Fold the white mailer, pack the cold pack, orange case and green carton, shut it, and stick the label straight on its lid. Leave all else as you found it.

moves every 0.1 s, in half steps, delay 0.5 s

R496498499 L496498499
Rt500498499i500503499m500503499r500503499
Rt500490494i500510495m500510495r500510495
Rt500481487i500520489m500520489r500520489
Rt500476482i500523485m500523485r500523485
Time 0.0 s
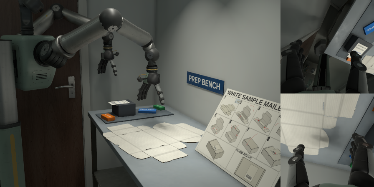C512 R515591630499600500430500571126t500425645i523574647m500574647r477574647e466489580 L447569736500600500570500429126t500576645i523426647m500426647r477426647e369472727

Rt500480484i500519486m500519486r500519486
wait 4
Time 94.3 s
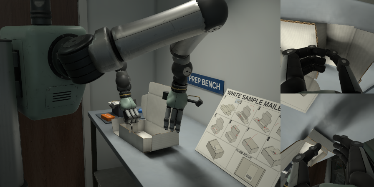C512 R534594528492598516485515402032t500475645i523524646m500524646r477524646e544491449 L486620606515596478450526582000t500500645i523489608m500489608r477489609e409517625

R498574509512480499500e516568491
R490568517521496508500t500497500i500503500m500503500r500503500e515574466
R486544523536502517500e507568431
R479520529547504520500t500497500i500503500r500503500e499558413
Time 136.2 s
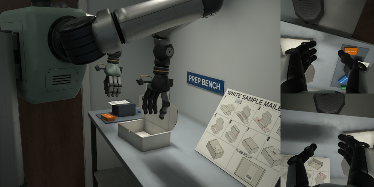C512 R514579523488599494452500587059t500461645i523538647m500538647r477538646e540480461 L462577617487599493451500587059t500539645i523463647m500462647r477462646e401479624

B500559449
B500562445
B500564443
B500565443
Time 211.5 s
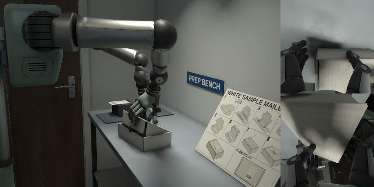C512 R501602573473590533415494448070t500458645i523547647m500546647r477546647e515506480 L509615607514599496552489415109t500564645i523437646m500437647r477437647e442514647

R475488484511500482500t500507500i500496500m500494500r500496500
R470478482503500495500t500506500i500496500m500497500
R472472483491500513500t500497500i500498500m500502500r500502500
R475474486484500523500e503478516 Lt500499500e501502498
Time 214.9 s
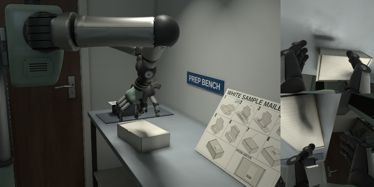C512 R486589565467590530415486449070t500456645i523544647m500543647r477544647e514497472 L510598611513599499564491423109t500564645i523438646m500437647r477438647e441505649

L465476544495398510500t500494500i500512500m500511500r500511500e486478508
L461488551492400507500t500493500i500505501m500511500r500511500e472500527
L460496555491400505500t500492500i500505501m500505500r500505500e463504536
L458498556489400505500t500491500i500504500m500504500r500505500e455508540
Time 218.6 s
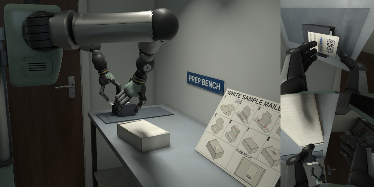C512 R486587565467590530415486449071t500454645i523544647m500543647r477544647e514497472 L459601680531594514415534461057t500538645i523464647m500464647r477464647e367505673

L502486499t500496500i500505500m500505500r500505500
L502486499t500498500i500501500m500501500r500501500
L502484499t500494499i500502499m500503499r500503499
L502484499t500497500i500503500m500503500r500503500
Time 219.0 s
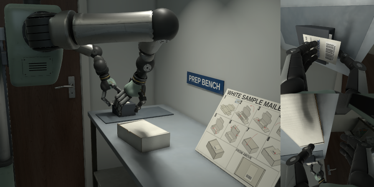C512 R486587565467590530415486449071t500454645i523544647m500543647r477544647e514497472 L461605681531594514415534461052t500535645i523466647m500465647r477466647e371506673

L501488498t500495500i500505500m500505500r500505500
L501488498t500496500i500506500m500504500r500505500
L499488498t500495500m500505500r500505500
L499490498t500495500i500504500m500505500r500505500
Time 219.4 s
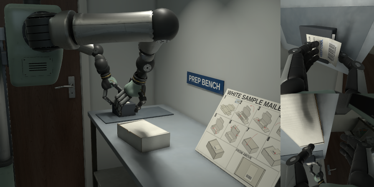C512 R486587565467590530415486449071t500454645i523544647m500543647r477544647e514497472 L462603681531594514415534461045t500532645i523470647m500469647r477470647e371505673

L499492496t500495500i500504500m500505500r500505500
L499494496t500495500i500504500m500505500r500505500
L497494497t500495500i500504500m500505500r500505500
L494496495t500495500i500504500m500505500r500505500
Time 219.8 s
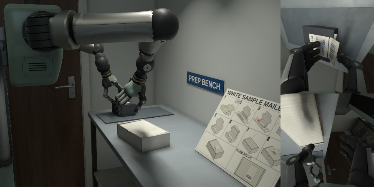C512 R486587565467590530415486449071t500454645i523544647m500543647r477544647e514497472 L463600682531594514415534461034t500526645i523475646m500474646r477476647e370505673

Lt500495500i500504500m500505500r500505500
Lt500495500i500504500m500505500r500505500
Lt500495500i500504500m500505500r500505500
Lt500495500i500504500m500505500r500505500
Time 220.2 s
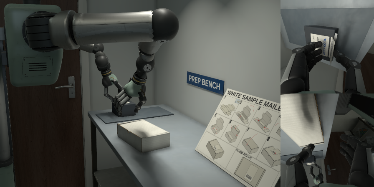C512 R486587565467590530415486449071t500454645i523544647m500543647r477544647e514497472 L462599682531594514415534461023t500521645i523480646m500480646r477482647e370505673

Lt500495500i500504500m500505500r500505500
Lt500495500i500504500m500505500r500505500
Lt500495500i500504500m500505500r500505500
Lt500495500i500504500m500505500r500505500
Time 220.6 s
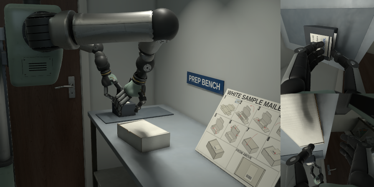C512 R486587565467590530415486449071t500454645i523544647m500543647r477544647e514497472 L462599681531594514415534461013t500516645i523484646m500485647r477487647e370505673

Lt500496500i500504500m500504500
Li500504500m500501500
Li500505500
Lt500497498i500500499m500504498r500502499
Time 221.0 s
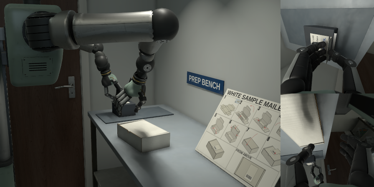C512 R486587565467590530415486449071t500454645i523544647m500543647r477544647e514497472 L462599681531594514415534461001t500510645i523489646m500492647r477493647e370505673

Lt500493496i500501498m500507497r500504498
Lt500489494i500502498m500509496r500506497
Lt500489495m500508497
hold
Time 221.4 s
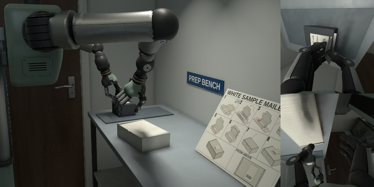C512 R486587565467590530415486449071t500454645i523544647m500543647r477544647e514497472 L462599681531594514415534461000t500508645i523493647m500492648r477496647e370505673

Lm500509497
Lt500492497m500510496
Lt500493497
Li500501500
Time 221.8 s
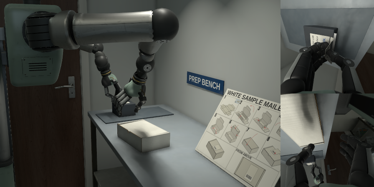C512 R486587565467590530415486449071t500454645i523544647m500543647r477544647e514497472 L462599681531594514415534461000t500507644i523495645m500492647r477500645e370505673

Lm500511495
hold
L499494498
L497478497501500498500
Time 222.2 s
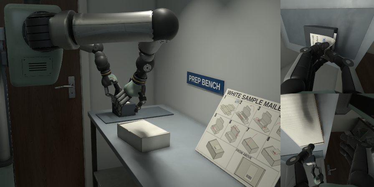C512 R486587565467590530415486449071t500454645i523544647m500543647r477544647e514497472 L462599681531594514415534461000t500505644i523496644m500492648r477502644e370505673

L497460497503500495500
L500448500504502493500
L505442503504502491500
L509436504504500491500
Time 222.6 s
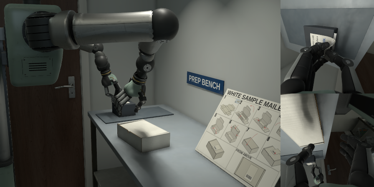C512 R486587565467590530415486449071t500454645i523544647m500543647r477544647e514497472 L462599681531594514415534461000t500505644i523497644m500492648r477502644e370505673

L511434503504500493500
L513432502504500493500
L513436502504500491500
L506460500
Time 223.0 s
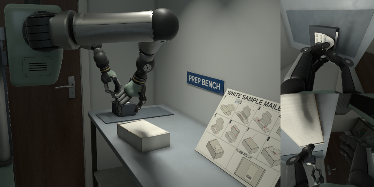C512 R486587565467590530415486449071t500454645i523544647m500543647r477544647e514497472 L462590682535592516416539462000t500505644i523497644m500492647r477502644e365503672

hold
L499496498502500499500
hold
hold
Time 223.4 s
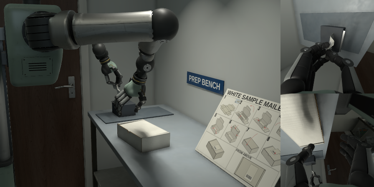C512 R486587565467590530415486449071t500454645i523544647m500543647r477544647e514497472 L465577683541589518418545464000t500505644i523497644m500492647r477502644e362502672

B500499501
B497493506
B493481516
B488466528
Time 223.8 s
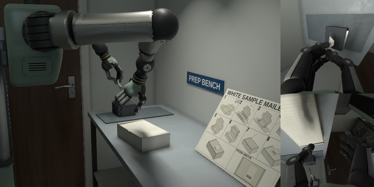C512 R486587565467590529415486449071t500454645i523544647m500543647r477544647e514497472 L466573683543588519419547464000t500505644i523497644m500492647r477502644e362501672

B485454538
B482447545
B481444548
B481443548
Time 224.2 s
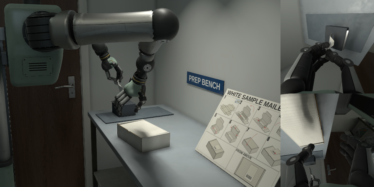C512 R485587565467590529416486448071t500454645i523544647m500543647r477544647e516497471 L464574683542588520420547463000t500505644i523497644m500492647r477502644e359501667

Lt500494498m500512495 B483448544
B486456538
B489467529
R499500502 B493480518
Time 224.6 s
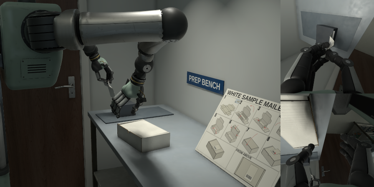C512 R482587551463590525424486436071t500454645i523544647m500543647r477544647e524497464 L445573666540588526426547453000t500505644i523497644m500492647r477502644e343501640

hold
hold
hold
hold
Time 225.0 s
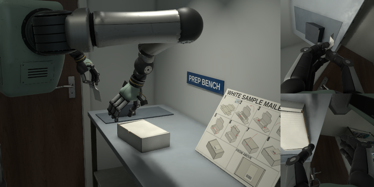C512 R481587542461590520432486428071t500454645i523544647m500543647r477544647e532497461 L431573651536588530432547444000t500505644i523497644m500492647r477502644e333502613

hold
hold
hold
hold
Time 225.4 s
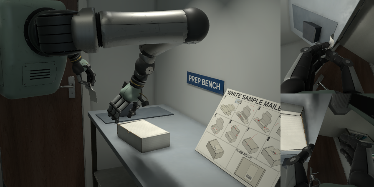C512 R481587542460590519433486427071t500454645i523544647m500543647r477544647e533498461 L429573651536588530432547443000t500505644i523497644m500492647r477502644e332502611

hold
hold
R516508499487536506500 L530500468501502498500
R537514500472572512500t500504500i500498500m500498500r500498500 L563500438503506497500
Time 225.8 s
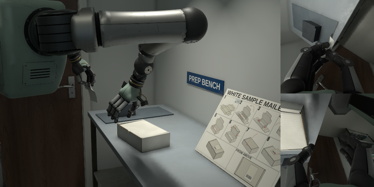C512 R480587541461590520433486427071t500454645i523544647m500543647r477544647e533497460 L429573650536588530432547443000t500505644i523497644m500492647r477502644e332501611

R554514501470586519500t500501500i500499500m500499500r500499500 L579500427503506497500
R561510503473588522500t500503500i500498500m500498500r500498500 L579502427503506497500
R566508504477588528500t500499500i500500499m500501500r500500499e506522463 L577502428503506497500i500501500m500513494r500501500
R568504505480588531500i500501500m500501500e504522455 L575500428501504496500
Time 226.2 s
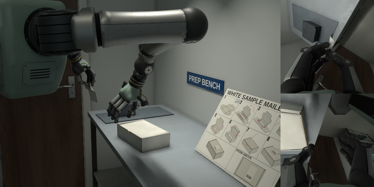C512 R481587542461590520431485430071t500454645i523544647m500543647r477544647e533498460 L429573650536588530433547443000t500505644i523497644m500492647r477502644e333502611

R572500504487586533500i500501500m500501500r500501500 L573500429501504496500
R576502503493584533500 L573500429501504498500e593492519
R576522503497582534500 L575500428501504498500e598492515
R570544503501574531500 L575498430503504497500e600494508
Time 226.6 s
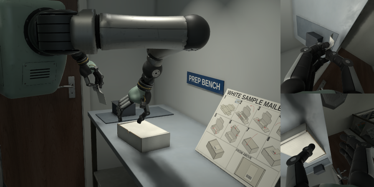C512 R492590543462589525408463490068t500456645i523543647m500542647r477543647e534504453 L446574635540587531431550448000t500505644i523497644m500492647r477502644e346501617

R552572501502552520500 L575500430501504498500
R530584502503528512500 L574498433501504498500
R509558502 L572500431501504498500
R500520500 L573498431501504498500e608496483
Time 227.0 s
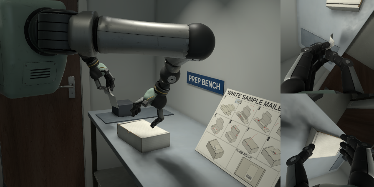C512 R508592545461582542432444548070t500456645i523543646m500543647r477544647e535512440 L462575621542585530431552450000t500505644i523497644m500492647r477503644e365500621

L573498431501504498500e605492475
L572498431
L572500431501502498500
L572502431501504496500
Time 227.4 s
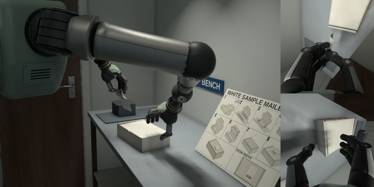C512 R519608546466577555460436566070t500455645i523543646m500543647r477544647e533523436 L481575604545584530430554453000t500505644i523497644m500492647r477503644e387500620

L570516434501504498500
L564526440501502498500e578518454
L537520462501502498500e545508470
Le513502494
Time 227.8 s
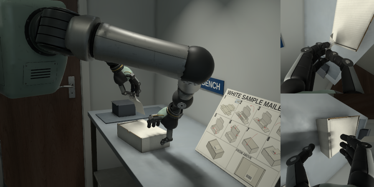C512 R518608546466577555460436565070t500455645i523543646m500543647r477544647e532522436 L496575591547583530430555455000t500505644i523497644m500492647r477503644e409499613

hold
L494498502
hold
hold
